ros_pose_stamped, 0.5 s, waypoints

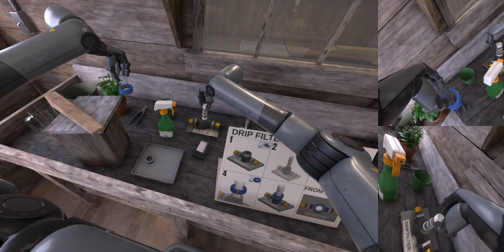R 700 104 162, 1 0 -100, 71 71 1, 19, tips 17 29 124, 25 64 125, 6 65 125, -14 59 121. L 591 433 325, 1 0 -100, -100 7 -1, 31, tips 16 -22 123, 26 -69 125, 6 -70 125, -14 -63 121. Base. Head 16 47. Camera 127 22 630, 66 19 -73, 28 -96 0
right_pose: {position: {x: 0.7004, y: 0.1040, z: 0.1623}, orientation: {x: 0.384, y: 0.923, z: 0.002, w: 0.006}}
right_gripper: {position: 0.0194}
right_thumb: {thumb_x: 0.0171, thumb_y: 0.0288, thumb_z: 0.1236}
right_index: {index_x: 0.0251, index_y: 0.0641, index_z: 0.1246}
right_middle: {middle_x: 0.0056, middle_y: 0.0654, middle_z: 0.1247}
right_ring: {ring_x: -0.0136, ring_y: 0.0590, ring_z: 0.1214}
left_pose: {position: {x: 0.5907, y: 0.4328, z: 0.3248}, orientation: {x: -0.681, y: 0.733, z: -0.002, w: 0.003}}
left_gripper: {position: 0.0312}
left_thumb: {thumb_x: 0.0163, thumb_y: -0.0221, thumb_z: 0.1235}
left_index: {index_x: 0.0255, index_y: -0.0692, index_z: 0.1248}
left_middle: {middle_x: 0.0056, middle_y: -0.0703, middle_z: 0.1252}
left_ring: {ring_x: -0.0140, ring_y: -0.0630, ring_z: 0.1206}
base: {forward: 0.0000, left: 0.0000, turn_left: 0.000}
head: {pan: 0.279, tilt: 0.820}

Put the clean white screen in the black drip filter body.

right_pose: {position: {x: 0.6993, y: 0.1044, z: 0.1493}, orientation: {x: 0.383, y: 0.924, z: 0.002, w: 0.006}}
right_gripper: {position: 0.0040}
right_thumb: {thumb_x: 0.0180, thumb_y: 0.0384, thumb_z: 0.1214}
right_index: {index_x: 0.0250, index_y: 0.0589, index_z: 0.1234}
right_middle: {middle_x: 0.0056, middle_y: 0.0606, middle_z: 0.1238}
right_ring: {ring_x: -0.0139, ring_y: 0.0594, ring_z: 0.1214}
left_pose: {position: {x: 0.5906, y: 0.4329, z: 0.3250}, orientation: {x: -0.681, y: 0.733, z: -0.002, w: 0.003}}
left_gripper: {position: 0.0160}
left_thumb: {thumb_x: 0.0170, thumb_y: -0.0321, thumb_z: 0.1215}
left_index: {index_x: 0.0255, index_y: -0.0647, index_z: 0.1241}
left_middle: {middle_x: 0.0046, middle_y: -0.0645, middle_z: 0.1234}
left_ring: {ring_x: -0.0142, ring_y: -0.0629, ring_z: 0.1206}
base: {forward: 0.0001, left: 0.0000, turn_left: 0.000}
